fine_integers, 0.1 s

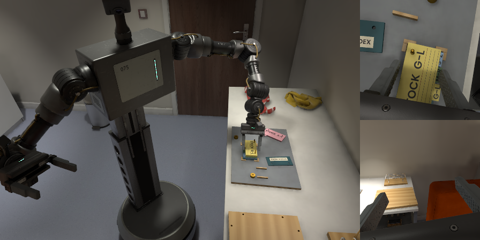R 433 -450 1304, 87 49 -7, 49 -83 27, 110. L 461 368 901, 30 -35 -89, -76 -65 0, 64. Base. Camera 974 -445 1778, -64 48 -60, 64 77 -7
43322,-44973,130410,-20173,-8398,-20225,11000,46074,36763,90072,26119,-12066,6309,6386,0,0,0

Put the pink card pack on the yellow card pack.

43317,-44976,130413,-20176,-8393,-20224,11000,46084,36760,90361,26125,-12068,6299,6386,-2,0,0
